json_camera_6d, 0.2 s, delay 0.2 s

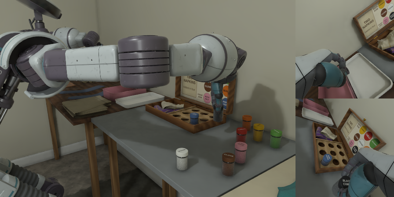R 295 29 1074, 4 95 30, 12 -30 95, 33, tips 21 31 153, 30 83 155, 5 85 154. L -206 -165 1627, 10 94 31, -89 23 -39, 0, tips 44 -96 117, 41 -136 150, 8 -50 80. Base. Camera 497, -4 -96 -28
{"right": {"position": [0.295, 0.029, 1.074], "rotation": [-0.992, 0.000, 0.126, 0.120, -0.298, 0.947], "gripper": 0.033, "thumb": [0.021, 0.031, 0.153], "index": [0.030, 0.083, 0.155], "middle": [0.005, 0.085, 0.154]}, "left": {"position": [-0.206, -0.165, 1.627], "rotation": [0.441, 0.237, -0.865, -0.891, 0.228, -0.392], "gripper": 0.000, "thumb": [0.044, -0.096, 0.117], "index": [0.041, -0.136, 0.150], "middle": [0.008, -0.050, 0.080]}, "base": [0.000, 0.000, 0.000]}

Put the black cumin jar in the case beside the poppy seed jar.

{"right": {"position": [0.270, 0.015, 1.112], "rotation": [-0.992, -0.002, 0.124, 0.119, -0.298, 0.947], "gripper": 0.019, "thumb": [0.022, 0.049, 0.149], "index": [0.029, 0.071, 0.152], "middle": [0.006, 0.078, 0.153]}, "left": {"position": [-0.206, -0.165, 1.627], "rotation": [0.441, 0.237, -0.865, -0.891, 0.227, -0.392], "gripper": 0.000, "thumb": [0.044, -0.096, 0.117], "index": [0.041, -0.136, 0.150], "middle": [0.008, -0.050, 0.080]}, "base": [0.000, 0.000, 0.000]}
